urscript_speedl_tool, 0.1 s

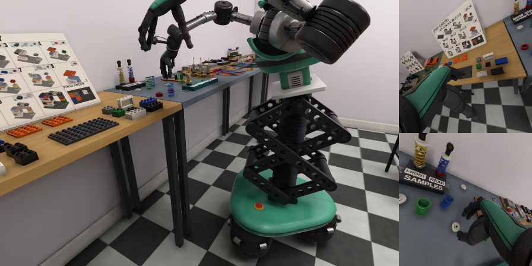R -173 184 1154, 1 100 0, -54 0 84, 39, tips 15 20 124, 24 74 125, 7 74 125, -10 40 66, -22 39 59. L -86 22 634, 1 100 0, 99 -1 -11, 96, tips 15 12 123, 21 -106 124, 4 -106 125, -13 -107 122, -28 -104 102. Base. Camera 1042, -1 41 91, 100 3 0

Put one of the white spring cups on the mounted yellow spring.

speedl(in_tool([0.001, 0.001, 0.013, 0.00, 0.00, 0.00]), a=5) # right
rq_move(152) # right
set_thumb([0.000, 0.000, 0.000]) # right
set_index([0.000, 0.000, 0.000]) # right
set_middle([0.000, 0.000, 0.000]) # right
set_ring([0.000, 0.000, 0.000]) # right
set_little([0.000, 0.000, 0.000]) # right
speedl(in_tool([0.000, 0.000, 0.000, 0.00, 0.00, 0.00]), a=5) # left
rq_move(0) # left
set_thumb([0.000, 0.000, 0.000]) # left
set_index([0.000, 0.000, 0.000]) # left
set_middle([0.000, 0.000, 0.000]) # left
set_ring([0.000, 0.000, 0.000]) # left
set_little([0.000, 0.000, 0.000]) # left
set_base([0.000, 0.000, 0.00])
